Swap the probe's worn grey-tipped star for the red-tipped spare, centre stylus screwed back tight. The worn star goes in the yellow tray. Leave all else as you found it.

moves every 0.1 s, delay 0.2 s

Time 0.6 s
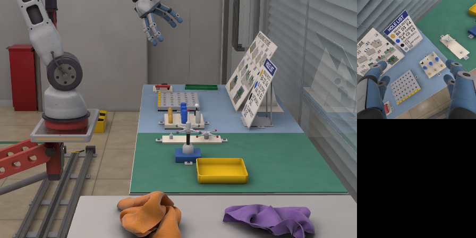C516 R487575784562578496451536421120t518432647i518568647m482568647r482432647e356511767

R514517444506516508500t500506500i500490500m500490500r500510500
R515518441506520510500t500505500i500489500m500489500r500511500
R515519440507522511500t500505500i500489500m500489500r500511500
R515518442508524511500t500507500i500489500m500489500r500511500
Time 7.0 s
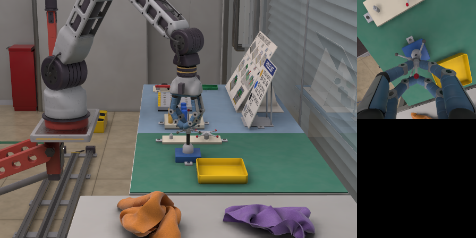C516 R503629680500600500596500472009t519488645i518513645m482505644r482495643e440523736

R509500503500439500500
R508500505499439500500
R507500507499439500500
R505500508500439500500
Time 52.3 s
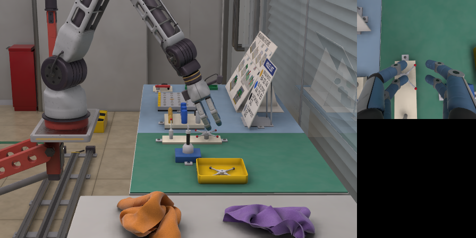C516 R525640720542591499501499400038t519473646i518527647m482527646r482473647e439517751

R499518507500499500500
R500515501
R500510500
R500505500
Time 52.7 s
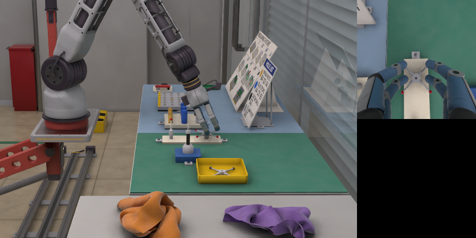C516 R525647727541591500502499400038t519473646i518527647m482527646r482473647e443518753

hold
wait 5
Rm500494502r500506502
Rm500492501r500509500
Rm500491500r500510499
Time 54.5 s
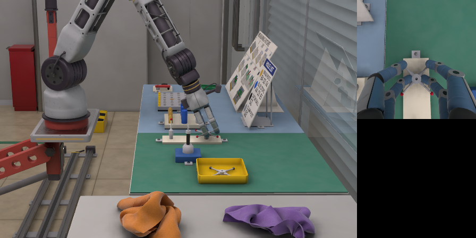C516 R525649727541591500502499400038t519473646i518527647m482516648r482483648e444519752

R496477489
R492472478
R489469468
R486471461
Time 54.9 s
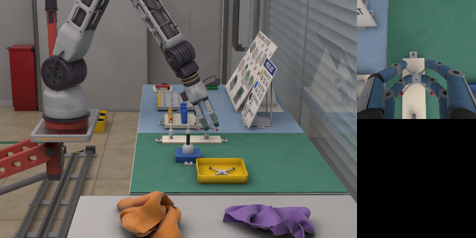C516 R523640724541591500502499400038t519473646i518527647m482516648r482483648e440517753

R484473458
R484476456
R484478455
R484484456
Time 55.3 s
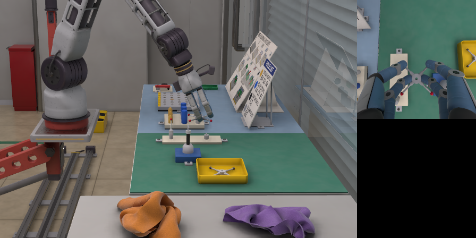C516 R517628707542591500502499400038t519473646i518527647m482516648r482483648e431513751

R485489459
R489498467
R492505476
R496509487
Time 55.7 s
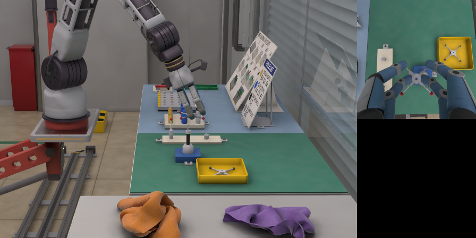C516 R510622689541591500502499400038t519473646i518527647m482516648r482483648e427514745

R498509495
hold
R500502500
hold
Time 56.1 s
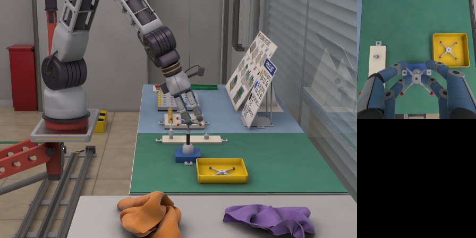C516 R508625685541591500502499400038t519473646i518527647m482516648r482483648e428515741

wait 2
R499500500
R499502500500499500500
R499504500
R499505500
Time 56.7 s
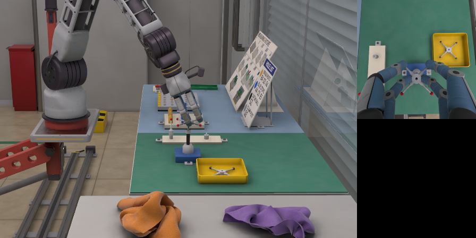C516 R508626685541591500502499400038t519473646i518527647m482516648r482483648e428516741

R499505500
R500505500
R500505500
R500505500
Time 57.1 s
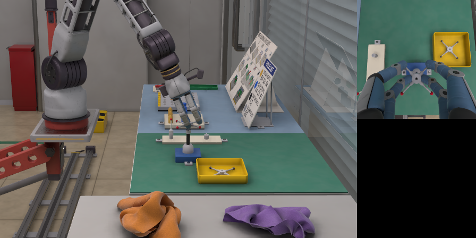C516 R508628685541591500503499400038t519473646i518527647m482516648r482483648e429516740

R500505500
R500504500
R500504500
R500505500
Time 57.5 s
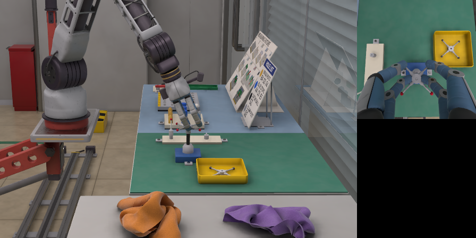C516 R508630685541591500503499400038t519473646i518527647m482516648r482483648e429517739

R500504500
hold
R500500500
hold
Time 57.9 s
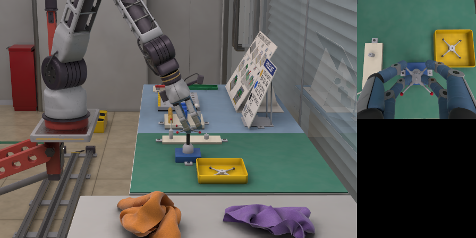C516 R508631684541591500503499400038t519473646i518527647m482516648r482483648e430517738

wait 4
Rm500493498r500508498
Rm500498500r500502500
R500498500m500501500r500499500
R500492500
R500484501500498500500t500501500i500499500
R498479504499495501500t500502500i500498500
R495479510497489503500t500502500m500500499r500500499
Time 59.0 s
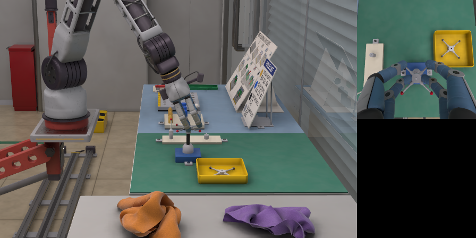C516 R508629685541591501503499400038t519473646i518527647m482518648r482481649e429517739

R491484521495480505500t500502500i500497500m500503499r500498499
R487491529494473506500t500502500m500506499r500495499
R486498531494469507500r500495499
R488502529493468507500
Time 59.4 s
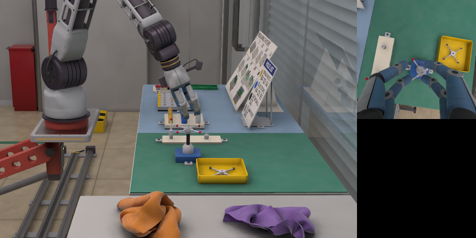C516 R505621691536593504525495403033t519476646i518524647m482519647r482481648e426514744

R489504526493468507500
R489505524493468507500
R490506524493468508500
R490507524493468508500
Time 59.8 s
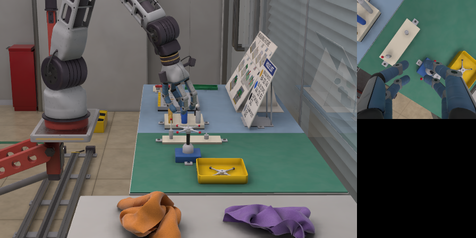C516 R499622703523597508567490426030t519477646i518523646m482523647r482477647e424511750

R489510526493468508500
R488514528493469507500
R488520528494470506500
R490525524495475506500
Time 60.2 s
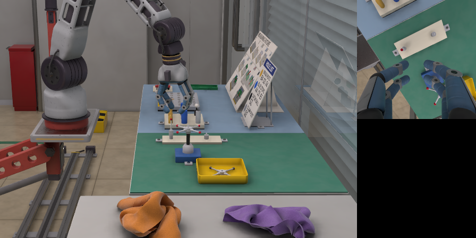C516 R495626714508600505594494466030t519477646i518523646m482523647r482477647e425511754

R495531514497485504500
R498533505499493501500
R499530500500498500500
R500524500
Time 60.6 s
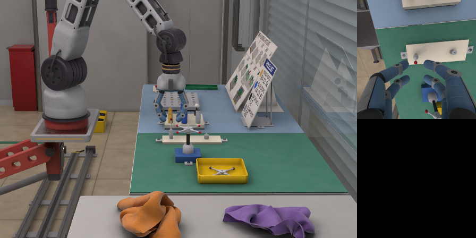C516 R491638722500600500600500496030t519477646i518523646m482523647r482477647e429511757

R500519500
R500514500
R500508500
R500504500
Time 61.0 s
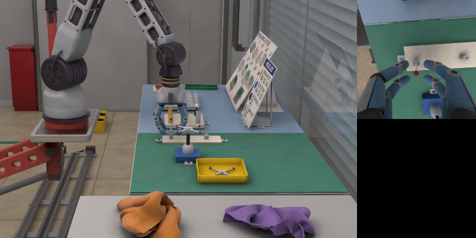C516 R491648722501600500600499497030t519477646i518523646m482523647r482477647e436515752

hold
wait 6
R500500499t500502500i500498500m500497500r500503500
Rt500501500i500499500m500498500r500502500
Rt500507498i500489497m500488496r500512496
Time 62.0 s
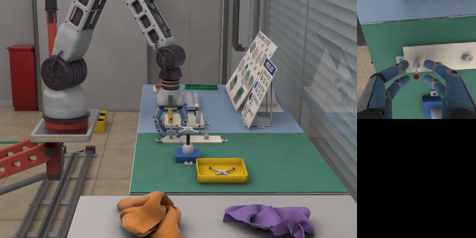C516 R491649722501600500600499497030t519477646i518523646m482523647r482477647e437515752

Rt500501500i500499500m500498500r500501500
Rt500502500i500497499m500496499r500503499
Rt500510497i500486495m500486495r500514495
Rt500500501i500500501m500500501r500499501
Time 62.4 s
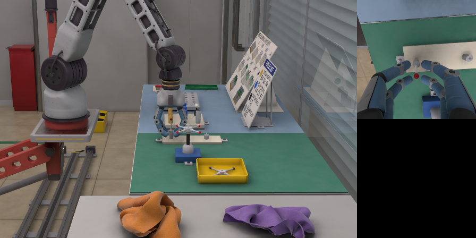C516 R491649722501600500600499497021t519481646i518518645m482517646r482483645e437515752

Rt500501501i500500502m500500502r500500502
Rt500496501i500506502m500502503r500498503
Ri500504501m500497501
Rt500498500r500504500
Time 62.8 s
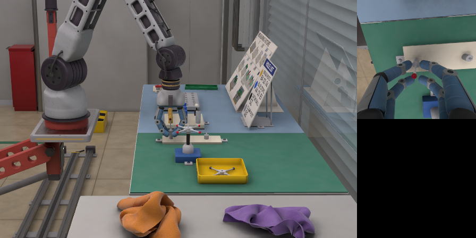C516 R491649722501600500600499497016t519483646i518515646m482513646r482486645e437515752

Rt500505499i500492498m500495498r500505498
Rt500500501i500499500m500499500r500500501
Rt500503501i500496501r500501501
Rt500503501i500497501r500500501
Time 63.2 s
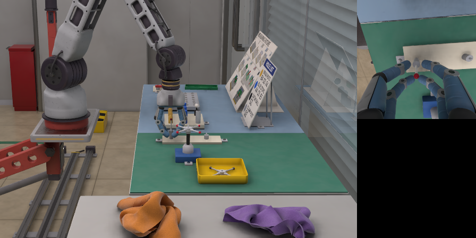C516 R491649722501600500600499497019t519482646i518517646m482510646r482489646e437515752

Rt500505500
Rt500502499i500498499m500499499r500502499
Rt500506497i500490496m500491496r500509496
Rt500511495i500483492m500484493r500516493
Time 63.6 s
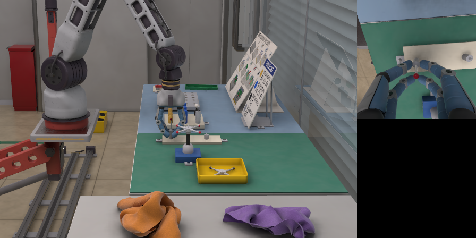C516 R491649722501600500600499497013t519486647i518514647m482510647r482490647e437515752

Rt500513494i500480490m500482491r500518491
R500499500i500481491m500485492
R500494500t500513494m500485492
R500488499500498500500
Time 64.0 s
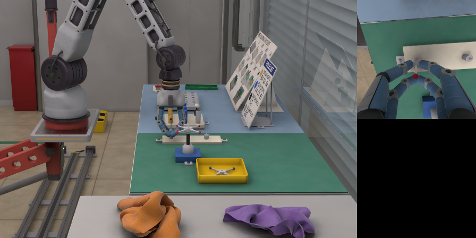C516 R491649722501600500600499497010t519487646i518512646m482505644r482494645e437515752

R501481498500491500500m500485493
R503475496500483500500
R505472491500476500500
R506474487500472501500
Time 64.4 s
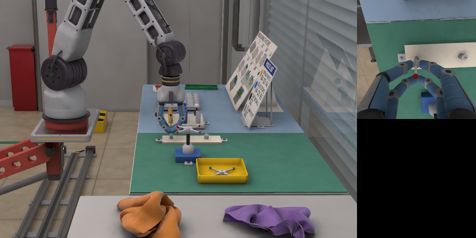C516 R491645722501600500600499503009t519487646i518512646m482505644r482495645e434514753

R508478486500470501500
R508481486500470500500
R508484485500471500500
R508486485499471500500
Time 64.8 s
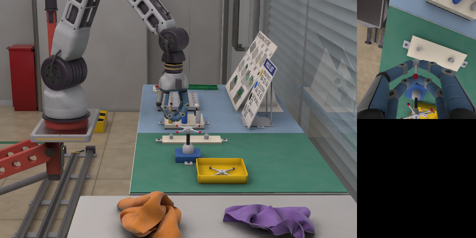C516 R494633717500600500591500541009t519487646i518512646m482505645r482495645e430512754

R508489485499470500500
R507489485500470500500
R508490485500470500500
R509491485500470500500
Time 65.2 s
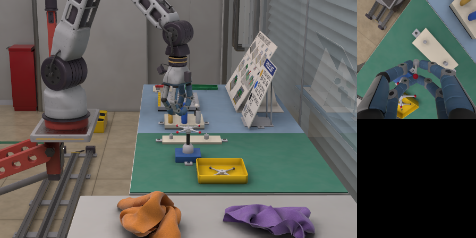C516 R497627711501600499565500576009t519487646i518512646m482505645r482495645e430513753

R509492484499471501500
R509492483499471500500
R509492481500470500500
R511493479500470500500
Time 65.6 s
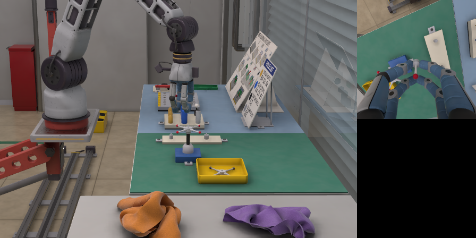C516 R500623704500600499527500596009t519487646i518512646m482505645r482495645e432514750

R513496477500471500500
R513498475500471500500
R512505476500473500500
R510511481499478500500
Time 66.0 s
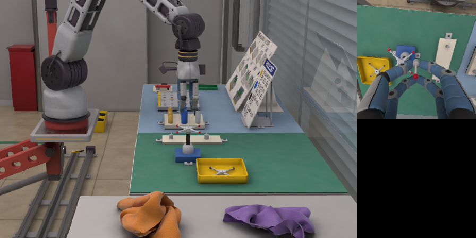C516 R505620695501600500483501599009t519487646i518512646m482505645r482495645e436517745

R506513490499487500500
R502510497
R500506499500499500500
hold
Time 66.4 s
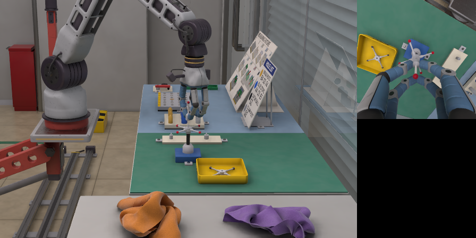C516 R508624687500600500453501588009t519487646i518512646m482505645r482495645e441521739

hold
hold
R500501501
R500503501
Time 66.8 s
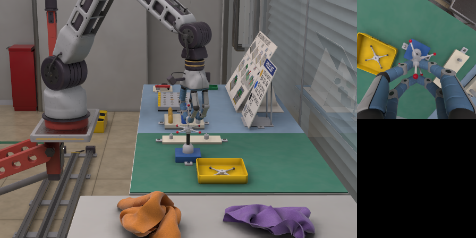C516 R508625687500600500452501588009t519487646i518512646m482505645r482495645e441522739

R500504501
R500504500
R500504500
R500504500
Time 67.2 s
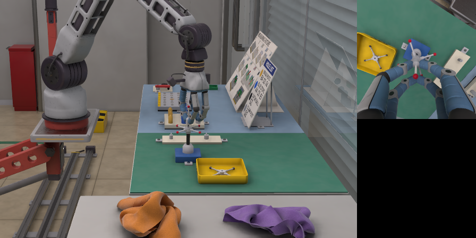C516 R508627687500600500452501588009t519487646i518512646m482505645r482495645e442522739

R500504500
R500504500
hold
R500501500
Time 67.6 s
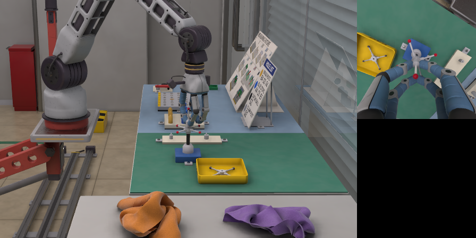C516 R508628687500600500452501588009t519487646i518512646m482505645r482495645e442523738

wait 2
R501501496500525500500
R502501492500550500500
R501501490500560499500
R499501490500561499500
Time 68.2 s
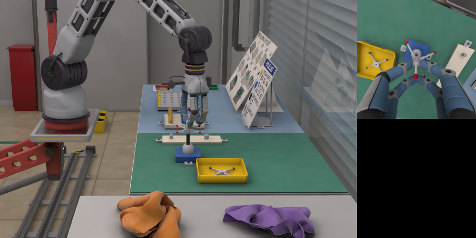C516 R509629686500600499475501597009t519487646i518512646m482505645r482495645e442523738

R497501490500561500500
R495501491500561500500
R493501493500561499500
R491501495500561499500
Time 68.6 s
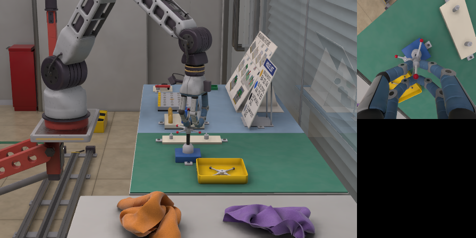C516 R508629682500600499560501580009t519487646i518512646m482505645r482495645e443524736

R490501497500561500500
R490501499500561500500
R490501501500561499500
R490501503500561499500
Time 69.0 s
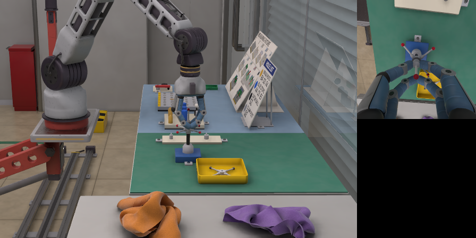C516 R504629680500600499600500503009t519487646i518512646m482505645r482495645e441524735

R491501505500561500500
R493501507500560500500
R495501508500560500500
R497501509500561500500
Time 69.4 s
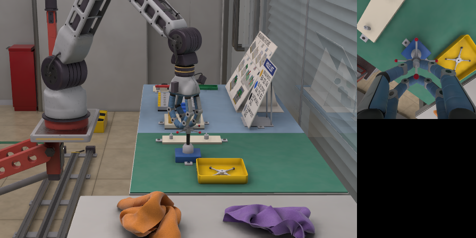C516 R501629681500600499564499423009t519487646i518513646m482505645r482495645e439522736

R499501510500561500500
R501501510500561499500
R503501510500561499500
R505501509500561500500
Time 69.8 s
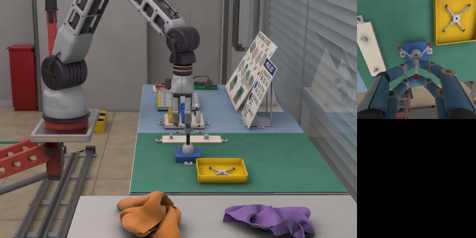C516 R500629685500600499481499402009t519487646i518512646m482505645r482495645e437520739

R507501507501561500500
R508501505501561500500
R509501503500561500500
R509501501500557500500
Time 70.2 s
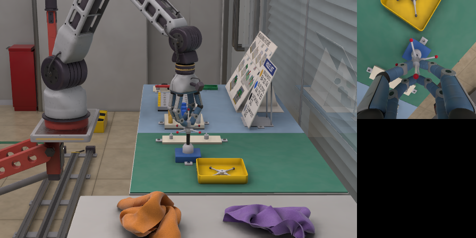C516 R502629689501600500411501454009t519487646i518512646m482505645r482495645e438520740

R506501500500536500500
R502501500500514500500
hold
hold
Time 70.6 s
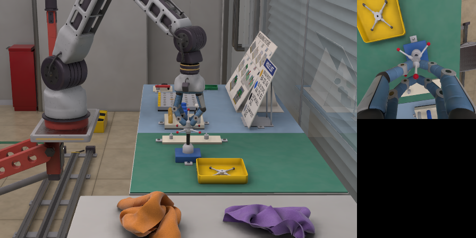C516 R505629689500600499402501518009t519487646i518512646m482505645r482495645e440521740

R500499500t500510496i500486494m500488494r500512494
R500499500500494500500t500503499i500495498m500496498r500504498
R496499499500474500500t500499500i500501500m500501500r500499500
R492499499500452500500
R491499497500441501500t500499500m500501500
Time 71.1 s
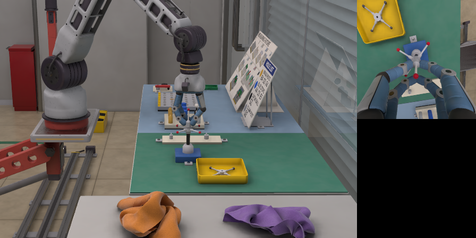C516 R505629689501600499401501516010t519487646i518513646m482506645r482494645e440521740

R492500496500439501500t500499500i500500499r500499500
R493500494500439500500t500497500i500502500m500502500r500497500
R494500493500439500500t500495500i500505500m500507501r500493501
R496500491500439501500i500505500m500510501r500491501
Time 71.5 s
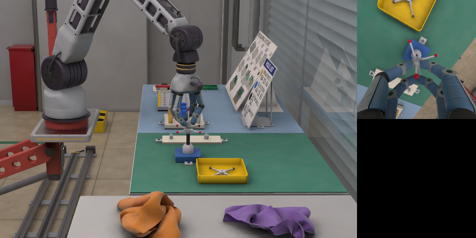C516 R502629688500600499419500441014t519485646i518515646m482507645r482492645e438520740

R498500490500439501500t500498500i500503500m500509501r500492501
R500500490500439500500t500500501
R502500491500439500500t500501500r500497500
R504500492500439500500
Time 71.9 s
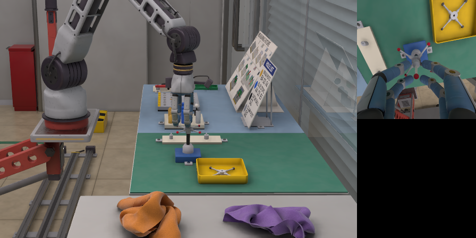C516 R500628685500600499495499400023t519480646i518519646m482516646r482484646e437520739

R506500493500440500500
R507500494500440500500m500501500
R509500495500439500500
R509500498499439500500
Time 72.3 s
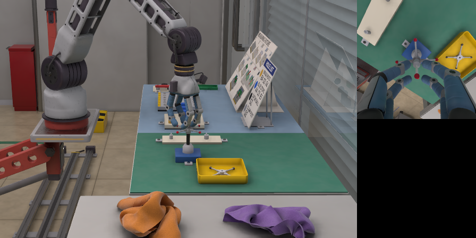C516 R501628681501600500575499434022t519481646i518519646m482518646r482481646e438522736

R510500500499439500500
R510500503500439501500
R509501504500439501500
R507500506500439500500
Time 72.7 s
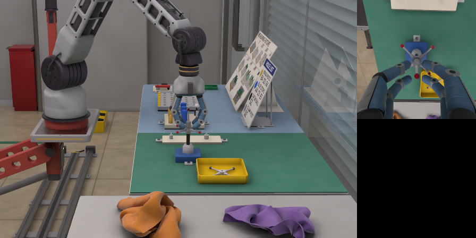C516 R505628680501600499598499518022t519481646i518519646m482519646r482481646e441523735

R505500508500439500500
R504500509500440500500
R503500509500440500500
R501499509500439500500
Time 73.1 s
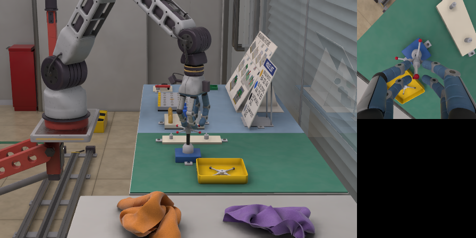C516 R508629682500600500547500588022t519481646i518519646m482519646r482481646e443524736

R498500509500443500500
R498500505500464500500
R499500502
R500500500500498500500
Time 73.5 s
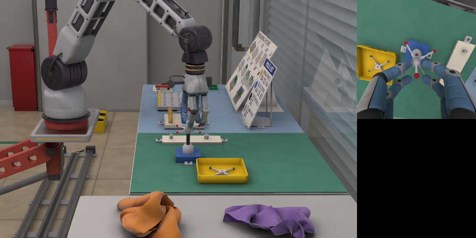C516 R508629687500600500457500590022t519481646i518519646m482519646r482481646e442523738

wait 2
Rt500501500m500499500r500501500
Rt500504500i500496500m500496500r500504500
hold
Rt500504500m500496500r500504500
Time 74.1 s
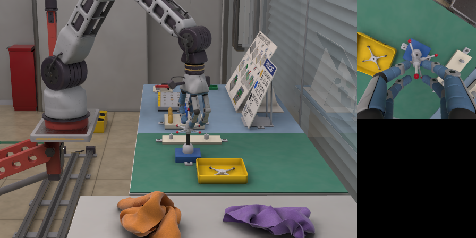C516 R508629687500600500452500588022t519481646i518519646m482519646r482481646e442523738

Rt500504500i500496500m500496500r500504500
Rt500504500i500496500m500496500r500504500
Rt500499500m500496500r500504500
Rt500504498i500494498m500495498r500505498
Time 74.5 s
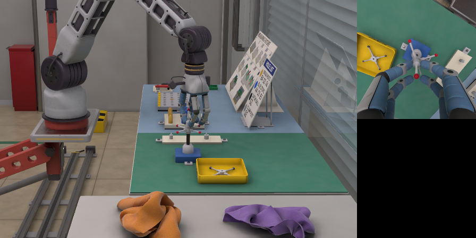C516 R508629687500600500452500588014t519486646i518516646m482514646r482486646e442523738

Rt500509496i500487495m500488495r500511495
R500500500t500514494i500481492m500484492r500516492
R500500499500504500500i500482491
R501500496500525500500t500514494i500481491m500488494r500512494
